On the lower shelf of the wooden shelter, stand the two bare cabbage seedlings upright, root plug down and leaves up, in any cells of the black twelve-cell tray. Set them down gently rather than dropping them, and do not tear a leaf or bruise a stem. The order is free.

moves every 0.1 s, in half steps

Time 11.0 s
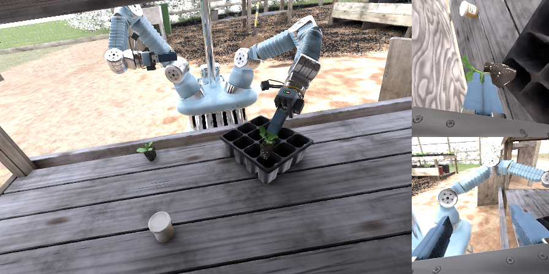C536 R462549462596508525526485405094e407507518 L539591366446558439534581548005e598545476

L513538499500502500500
L513554499
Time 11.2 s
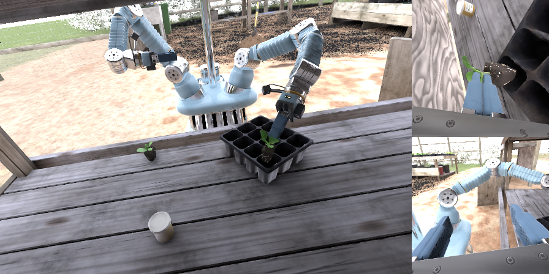C536 R462549462596508525526485405094e407507518 L540597366445558440534581548005e599547476

L507556501
L501550502
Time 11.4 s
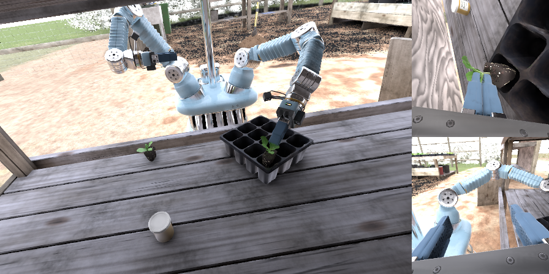C536 R462549462596508525526485405094e407507518 L541602366445558440534581547005e600550475

L499542503
L501532502
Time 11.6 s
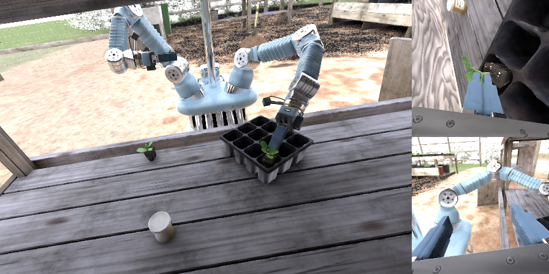C536 R462549462596508525526485405094e407507518 L541607366445558440534581547005e601553474

L501528502
L501526502
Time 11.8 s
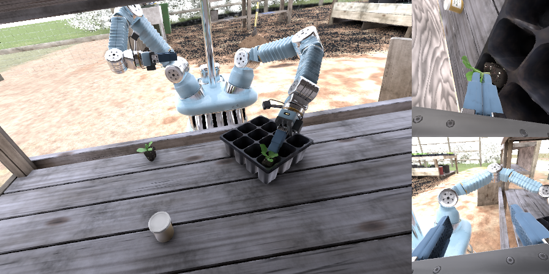C536 R462549462596508526526485405094e407507518 L541610366445558440535581547005e601554474

L501522502
L501512502
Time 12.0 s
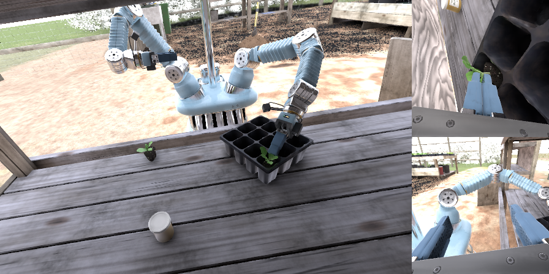C536 R462549462596508526526485405094e407507518 L541612366445558440535581547005e601556473

L501504502500500500510
L500498500500500500509
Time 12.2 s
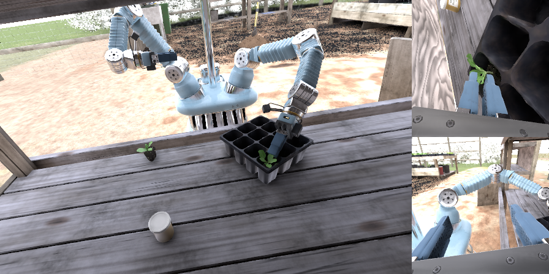C536 R462549462596508526526485405094e407507518 L541613366445558440535581547015e601556473

hold
hold
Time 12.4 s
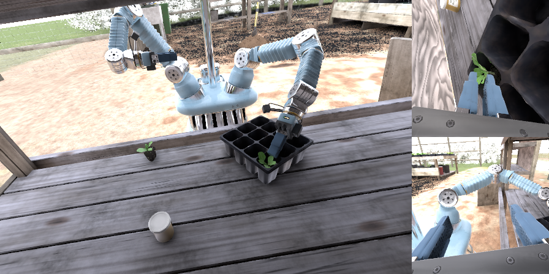C536 R462549462596508526526485405094e407507518 L541613366445558440535581548014e601556473

L502494503
L509484511
